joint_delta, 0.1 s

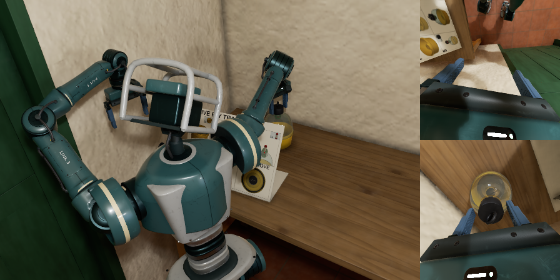R joints -23 127 -30 68 -30 63 141, 336 -674 188, 0 -1 -100, 2 100 -1, 70. L joints 130 12 -89 85 -51 102 -102, 363 -10 423, 0 0 -100, 0 100 0, 110. Torso joints 434. Base. Camera -754 377 1071, 70 -44 -56, -58 -80 -11

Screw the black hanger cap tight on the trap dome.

R500502500500501501502500 L500500500501500499500500 B500500500
